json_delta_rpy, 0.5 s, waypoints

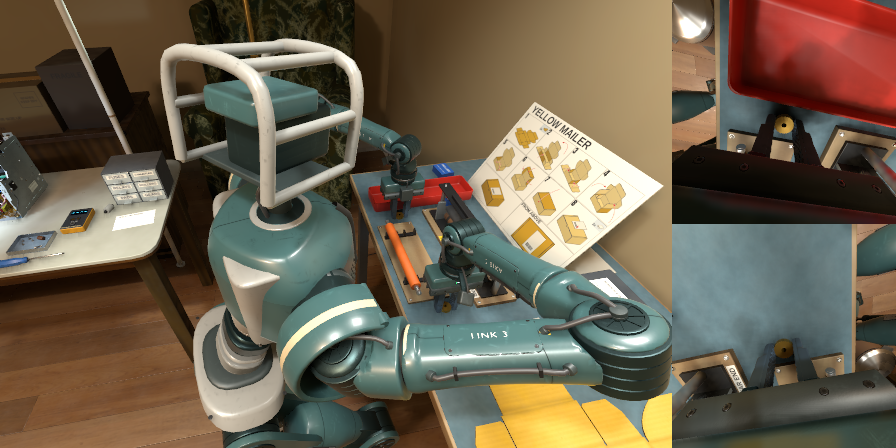R 341 -100 15, 1 -1 -100, -98 21 -1, 25. L 405 219 18, 1 -1 -100, 98 -20 1, 24. Base. Camera -46 -460 679, 26 71 -66, 93 -37 -3

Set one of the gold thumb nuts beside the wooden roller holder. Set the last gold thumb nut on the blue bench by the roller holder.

{"right": {"rotation": {"roll": 0.0, "pitch": 0.1, "yaw": 0.0}, "grip": 0.18}, "left": {"position": {"x": 0.0, "y": -0.2, "z": -2.4}, "rotation": {"roll": 0.0, "pitch": 0.0, "yaw": 0.1}, "grip": 0.18}}
